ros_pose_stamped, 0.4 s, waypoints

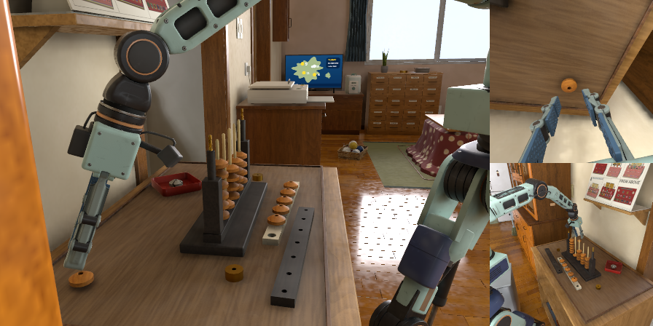R 769 -222 74, 37 -10 -92, 26 97 -1, 45. Base. Camera 846 346 339, -51 -81 -27, -84 54 -2
pose: {position: {x: 0.7695, y: -0.2221, z: 0.0739}, orientation: {x: 0.127, y: 0.972, z: -0.028, w: 0.194}}
gripper: {position: 0.0448}
base: {forward: 0.0000, left: 0.0000, turn_left: 0.000}

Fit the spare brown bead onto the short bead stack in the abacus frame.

pose: {position: {x: 0.7707, y: -0.2231, z: 0.0354}, orientation: {x: 0.128, y: 0.972, z: -0.026, w: 0.197}}
base: {forward: -0.0001, left: -0.0001, turn_left: 0.000}
